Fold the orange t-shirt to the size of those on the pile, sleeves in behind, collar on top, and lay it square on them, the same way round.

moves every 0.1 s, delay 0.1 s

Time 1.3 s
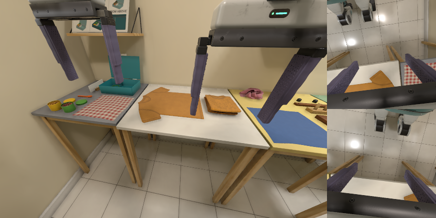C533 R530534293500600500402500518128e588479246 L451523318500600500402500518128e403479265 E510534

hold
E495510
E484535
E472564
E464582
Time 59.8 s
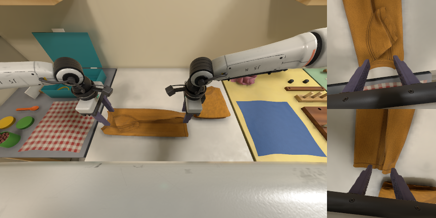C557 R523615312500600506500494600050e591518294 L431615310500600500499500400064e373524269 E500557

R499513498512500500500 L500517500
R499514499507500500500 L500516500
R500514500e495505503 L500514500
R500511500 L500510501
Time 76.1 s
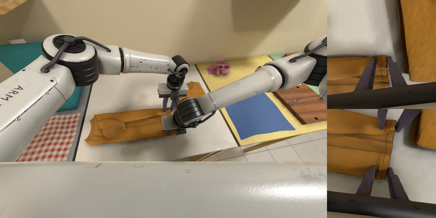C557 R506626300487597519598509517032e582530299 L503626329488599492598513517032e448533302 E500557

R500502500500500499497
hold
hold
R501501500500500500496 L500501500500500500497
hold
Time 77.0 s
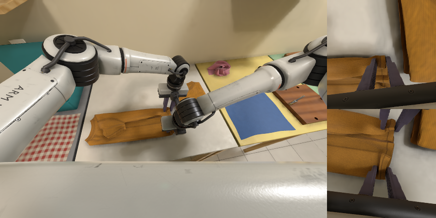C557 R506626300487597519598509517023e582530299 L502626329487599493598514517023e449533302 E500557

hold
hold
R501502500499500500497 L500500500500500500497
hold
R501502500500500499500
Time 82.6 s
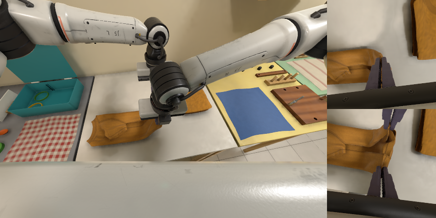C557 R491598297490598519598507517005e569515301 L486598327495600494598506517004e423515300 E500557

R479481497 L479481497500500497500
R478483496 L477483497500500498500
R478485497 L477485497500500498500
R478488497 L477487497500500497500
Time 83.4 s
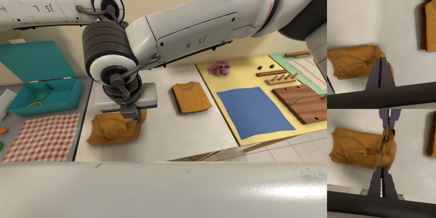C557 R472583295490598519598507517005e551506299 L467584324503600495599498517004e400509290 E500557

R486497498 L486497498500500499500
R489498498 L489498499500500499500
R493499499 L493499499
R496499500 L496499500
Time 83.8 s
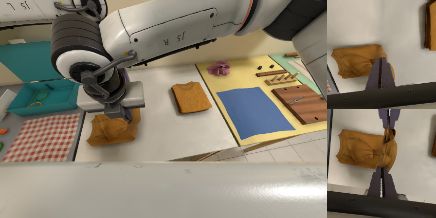C557 R465582294490598519598507517005e544506298 L460582324506600496598495517004e393509286 E500557

L498500500
hold
L500500500500500499500
hold
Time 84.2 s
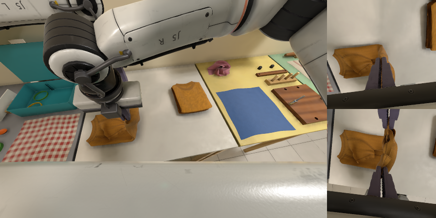C557 R464582293490598519598507517005e543506298 L459582323505600495598495517004e393509286 E500557

hold
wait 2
L501500500 B500500501
B500500502
R501500500 L502500500 B500500504
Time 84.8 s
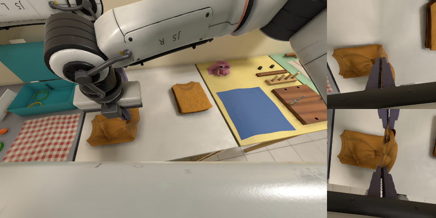C557 R464582293490598519598507517005e544506298 L459582323506600495598495517004e392509285 E500557

R502500501500501500500 L502500501 B500500505
R502500501 L503500501500501500500 B500500506
R503500501500501500500 L504500501 B500500508
R504500501 L505500502500501500500 B500500509
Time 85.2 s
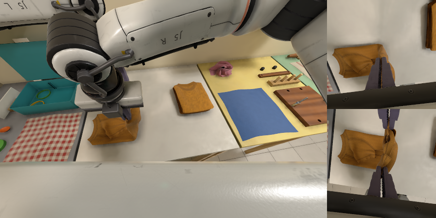C557 R465582294490598519598507516005e544506298 L461582324506600495599495516004e393509286 E500557

R504500502500501500500 L506500502500502500500 B500500511
R505500502500502500500 L507500502 B500500512
R506500502500502500500 L508500503501502500500 B500500513
R507500502500502500500 L509500503501503499500 B500500514
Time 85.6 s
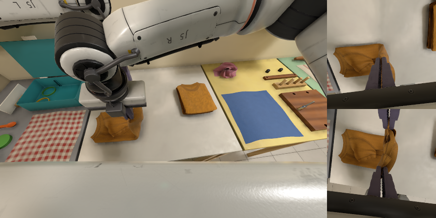C557 R467582295490598519599507514005e546506298 L463582325506600495599495514004e396509288 E500557

R508500503500503500500 L511500503500503499500 B500500515
R508500503500503500500 L511500503500502500500 B500500517
R509500503500503500500 L512500503500503500500 B500500518
R509500503500503499500 L513500503500503500500 B500500518
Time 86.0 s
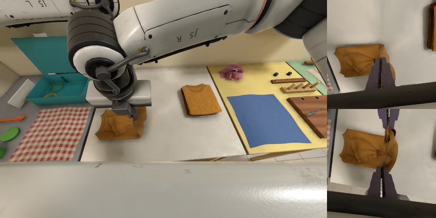C557 R471582296491598520599507510005e549505298 L468582326506600495599495509004e400509291 E500557

R510500503500504499500 L514500503500503500500 B500500519
R511500503500504500500 L515500503500504500500 B500500520
R511500503500504500500 L515500503500504500500 B500500521
R512500502500504500500 L516500503500504499500 B500500522
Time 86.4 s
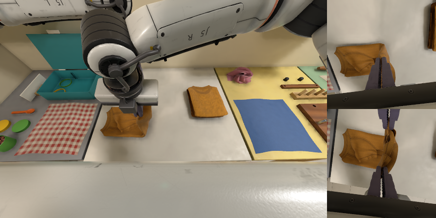C557 R475582297492598520600507504005e553505298 L475582327505600495600495504004e406509294 E500557

R513500502500504500500 L517500503500504499500 B500500523
R513500503500504500500 L518500503501504500500 B500500523
R513500503500504500500 L518500503501505500500 B500500523
R513500502500504500500 L518500502500505500500 B500500523
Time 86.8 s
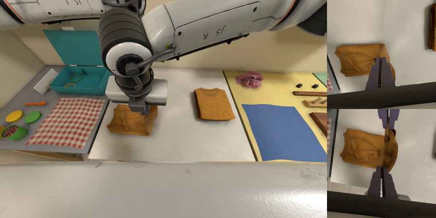C557 R481582298494598521600507497005e558505298 L482582329505600495600495497004e413510297 E500557

R514500502500505500500 L519500502500504500500 B500500524
R514500502500505500500 L519500502500504500500 B500500524
R515500502500505499500 L519500501500505499500 B500500524
R515500502500505499500 L520500500500505499500 B500500524
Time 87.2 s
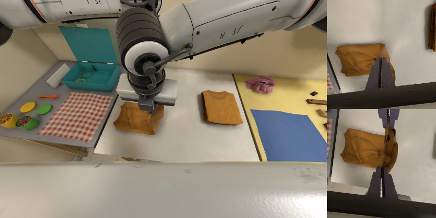C557 R487582299495598521599507490005e564504298 L491582330504600494599495490004e421510299 E500557

R514500501500505500500 L520500500500504500500 B500500524
R515500501500504500500 L520500500500505500500 B500500523
R515500501500504500500 L520500500501505500500 B500500523
R514500500500505500500 L519500500501504500500 B500500523
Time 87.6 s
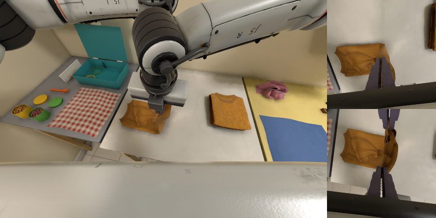C557 R494582300497598522598507483005e569504297 L500582330504600494598495482004e429511301 E500557

R514500500500505500500 L518500499500504499500 B500500523
R514500500500504499500 L518500499500505499500 B500500522
R514500499500504499500 L519500499500505500500 B500500521
R513500499500505500500 L518500498500504500500 B500500520
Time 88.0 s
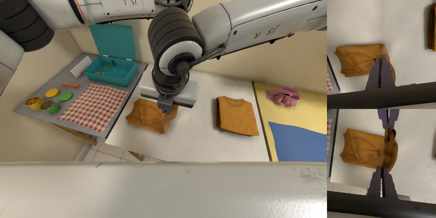C557 R500582300499598522597507476005e574504296 L508582329504600494597495475004e437512301 E500557

R513500499500505500500 L517500497500504500500 B500500520
R512500499500504500500 L517500498500504500500 B500500519
R512500499500503500500 L516500498500504500500 B500500518
R512500499500503500500 L516500497500504499500 B500500517
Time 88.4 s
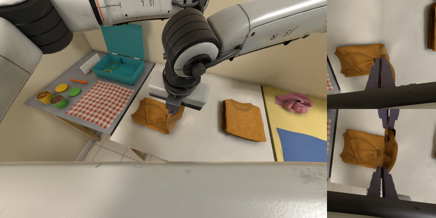C557 R506582300500598522595507469005e579504295 L516582328503600493595495469004e445513301 E500557

R511500499500504500500 L515500497500504499500 B500500516
R510500499500504500500 L513500497500503500500 B500500515
R510500498500503500500e508496495 L512500497500503500500 B500500513
R509500498500503500500 L512500497500503500500 B500500512
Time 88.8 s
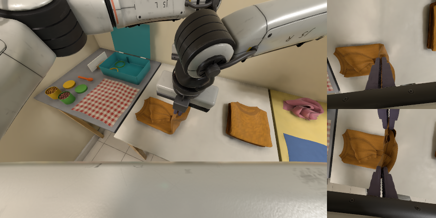C557 R511582299501597522593507464005e583504293 L522582327503600493593494464004e452513300 E500557

R508500498499503500500 L511500497500503500500 B500500511
R507500499500502500500 L510500498 B500500510
R507500499500502500500 L509500499500502500500 B500500509
R506499499500502499500 L508500498500502500500 B500500507
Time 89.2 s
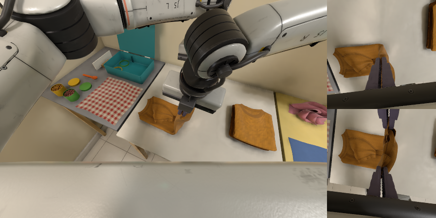C557 R514582298502598522591507460005e586503292 L527582326503600493592495460004e457514299 E500557

R505500499500502499500 L507500498501502500500 B500500505
R504500499 L506500498 B500500504
R504500499500501500500 L504499499500501499500 B500500503
L503499499
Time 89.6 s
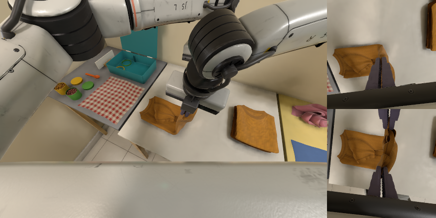C557 R516582298503598522590507458005e588503291 L530582325502600493590495458004e460514298 E500557

R502500500500501500500 L503500499
L503500499500501500500
R501500499 L502500500
hold
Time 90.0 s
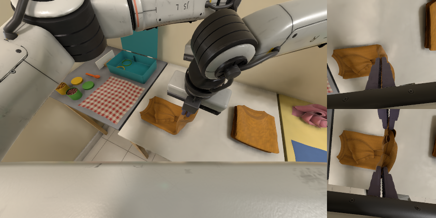C557 R517582298503598522590507457005e588503291 L531581325503600493590494457004e461514297 E500557

hold
R500500500
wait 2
R499500500 L499500501
R497500501 L497500501
R494501503500500499500 L494501502
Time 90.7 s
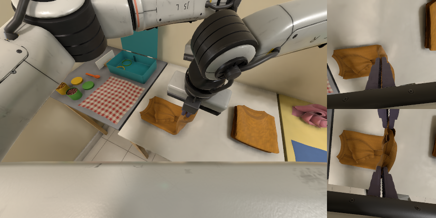C557 R517582297503598522590507457005e588503291 L530581325503600493590494457004e461514297 E500557

R492501504499500499500 L492501504
R489502505499500498500 L488502506
R486503507499499498500 L485503508499499499500
R482504509499499498500 L482504509
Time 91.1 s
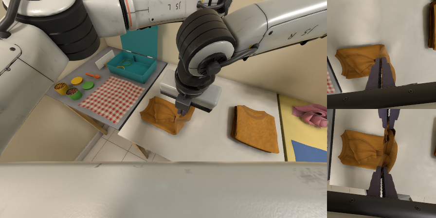C557 R513582300506598521590504457005e583503293 L526582327503600493590494457004e457514298 E500557

R480506510499500497500 L480506510
R480507510499500497500 L479508510500500499500
R480508510499499497500 L478508510499499498500
R481509510499499497500 L479509510
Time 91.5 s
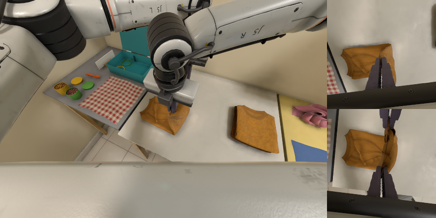C557 R504585304510598518590499457005e572504297 L517585331505600492590492457004e449516300 E500557

R481510510499500498500 L481510510
R482511509499500499500 L482512509500500499500
R482513508499500499500 L483513509
R483515508500500498500 L483515509499500499500
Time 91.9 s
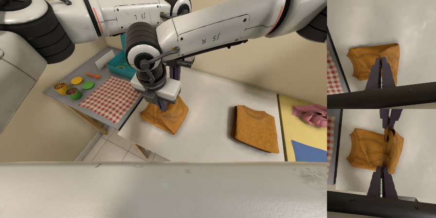C557 R496590308513598516591495458005e561507300 L508590336507599492590490458004e441518302 E500557

R484517508500500498500 L484516509499500499500
R484517508 L484518508
R485518508499500499500 L485518508500500499500
R485519507 L486519507500500498500
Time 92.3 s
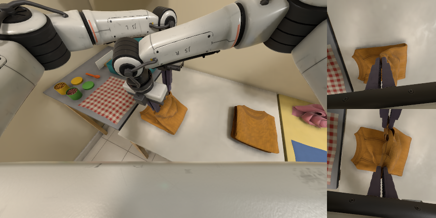C557 R488597312516598515590492458005e552512301 L501598339508599490590489458004e436523302 E500557

R486521507500499499500 L485520508
R487522507500499498500 L487522507499500499500
R487522507 L488523507
R489522506500500499500 L489523506500500499500
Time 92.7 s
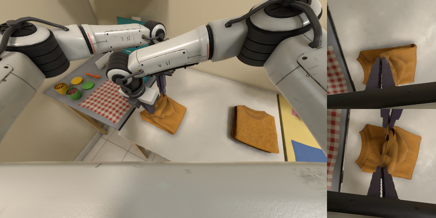C557 R482607315519597514590489458005e543519301 L495607343510599489590487458004e431528302 E500557

R491521505499500499500 L490521505
R493518503499500499500 L492518504500500499500
R494515502500500499500 L495515504
R496512502 L496512502
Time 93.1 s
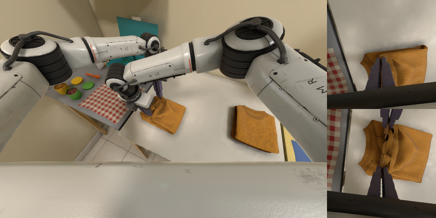C557 R478616317520597513590487458005e536526300 L491616345511599489590485458004e430533302 E500557

R497510502 L497510501500500499500
R498507501 L498507501
R499504500 L499504501
R499502500
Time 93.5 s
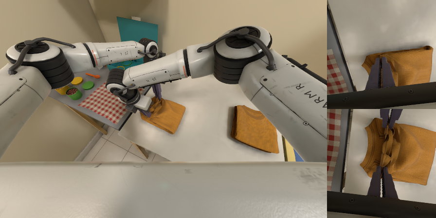C557 R477620317520597514590487458005e534529299 L490620345512599489590485458004e429536302 E500557

R500501500499500499500
R500500500
hold
hold
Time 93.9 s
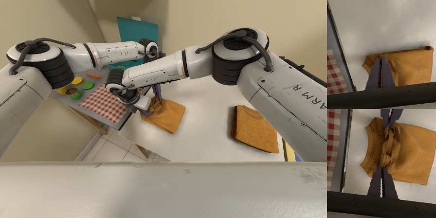C557 R477620317521597513590486458005e533529299 L490620345512599489590485458004e429536302 E500557

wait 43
R499501500501500501510 L499501500500500500510
R498501501 L498501501500500501500
R498501502500500501500 L497501501500500502500
R497501501500500501507 L497501502501500502518
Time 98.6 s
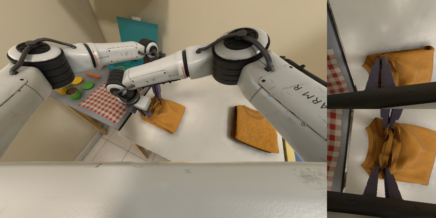C557 R476620318520597514590487458015e533529299 L489620346511599489590486458012e429536302 E500557

R497500501501500501500 L497501502
R496500502501500502500 L496500502501500501500
R495501503501500503500 L495500502501500502500
R495501503501500503505 L495501502501500503505
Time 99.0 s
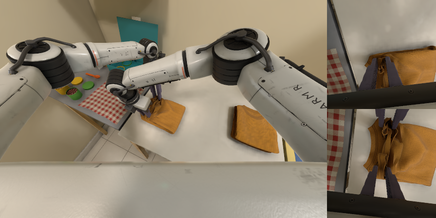C557 R475620318518597515590490458022e533529299 L488620347509599491590488458022e429536302 E500557

R494500502502500503500 L494501503501500503500
R493500502502500503500 L494500503501500503500
R493500503501500503500 L493500503502500503500
R493501504501500503503 L493500503502500503503
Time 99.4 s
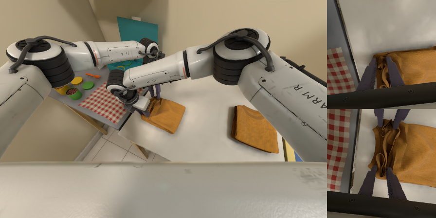C557 R472621320513598517591495458027e534529299 L485621348504600492591493458027e430535302 E500557

R493500504502500503500 L493500504501500503500
R493500503502500503500 L493500504501500503500
R493499503501500503500 L493500503502500503500
R493499503501500503500 L493499503502500503500
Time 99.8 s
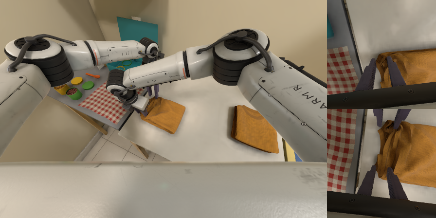C557 R469621321509598519591500458030e533530299 L482621349499600495591498458030e430534302 E500557

R493499503502500503500 L493499503501500504500
R494499503502500503503 L494499503501500504503
R496498502501500503500 L496498502501500503500
R497497502501500503504 L497496501501500502504
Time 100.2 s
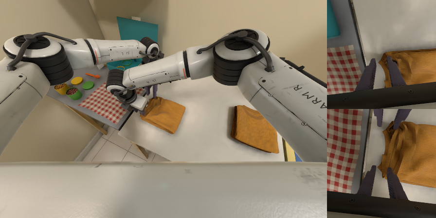C557 R466620322504598521591505458030e533530299 L479620351494600497591504458030e431533302 E500557

R498493501 L498493501
R499488501 L499489501501500501500
R499486501500500501500 L500486500
R500486500500500501503 L500485500500500501503
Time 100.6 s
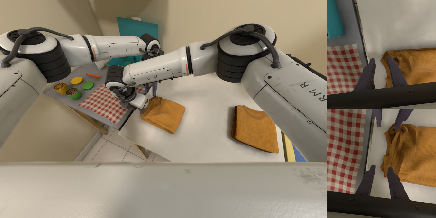C557 R465616323502598522590508458034e535528300 L478616351492600498591506458034e431531302 E500557

R502486499 L501486499
R504487498500500499500 L504487498500500499500
R508487496 L508487496499500498500
R511487495499500499503 L511487495499500498503
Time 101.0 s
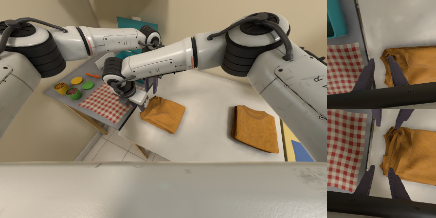C557 R467610322502597522590508458037e537524300 L480610350493600498591506458037e430528302 E500557

R514487494499500498500 L514487494
R514488493499500498500 L514488493499500499500
R509493495 L509493495
hold
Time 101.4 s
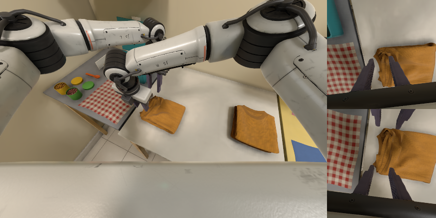C557 R472605320504598521591506458040e542520301 L485605348495600497591504458040e431525302 E500557

hold
hold
R503500498 L502500499
R507501496e504494500 L504500497
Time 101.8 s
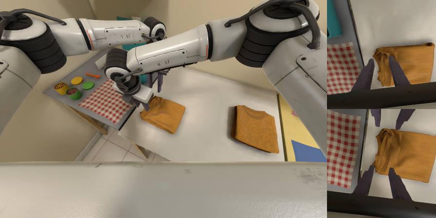C557 R473605319504598521591505458040e543520301 L486605347495600497591504458040e432525302 E500557

R514502493e512494501 L508500494501500501500
R520502489 L511500491
R525502487500500501500 L515501487501500501500
R527502486500500501503 L518501486501500501500
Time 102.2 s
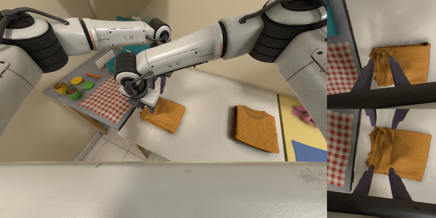C557 R480605315504598521591506458040e548517301 L490604344494600498591505458040e433524302 E500557

R529503485 L519502484502500501500
R529503485500500500500 L519504484502500502500
R528503484 L518505485502500502500e514495499
R529503485500500500500 L517505487501500502500e515498499
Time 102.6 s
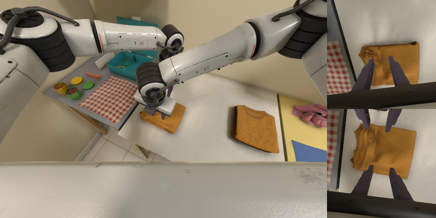C557 R492606309502598522591507458043e560515302 L498606337491600501590508458040e438524302 E500557

R529503485 L514505490501500502500e513502499
R528503485500501501500 L511507492502500501500e511503500
R526503486 L508509494502500501500e508501499
R522502488500500500503 L506510496501501502500e510503499
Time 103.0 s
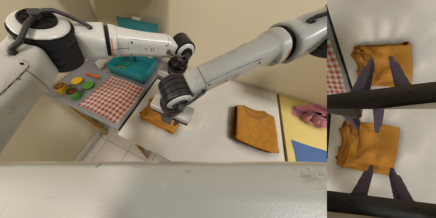C557 R505608302501597522590509458043e572514300 L504609333489599503590512459040e444524302 E500557

R515501492 L505514498501500502500
R509501495 L503519499501500502500
R504501498 L502519499501500502500
L502518499501500502500
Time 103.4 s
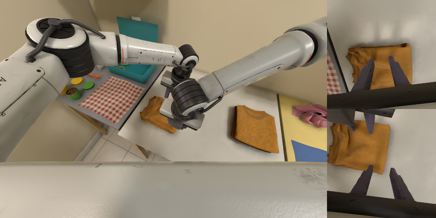C557 R511608299501597523590509458046e578514298 L506616332485599505590516458040e448527302 E500557

L500515500
L500512500
L500509500
L500508500
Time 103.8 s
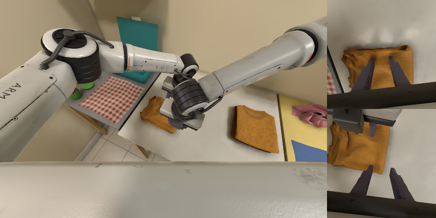C557 R511608299501597522590509458046e579514298 L506622332484598506589517459040e451531301 E500557

L500506500
L500505500
hold
L499504500
